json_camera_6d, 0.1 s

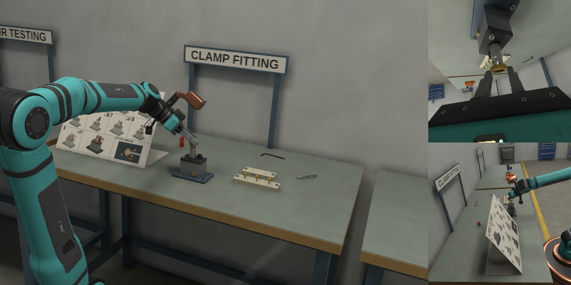R -75 -12 1453, 70 62 36, -17 -34 92, 34. Camera 1482, 5 -94 -34
{"arm": {"position": [-0.075, -0.012, 1.453], "rotation": [-0.695, 0.707, 0.129, -0.175, -0.340, 0.924], "gripper": 0.034}}

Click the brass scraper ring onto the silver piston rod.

{"arm": {"position": [-0.076, -0.006, 1.455], "rotation": [-0.690, 0.713, 0.125, -0.182, -0.338, 0.924], "gripper": 0.024}}
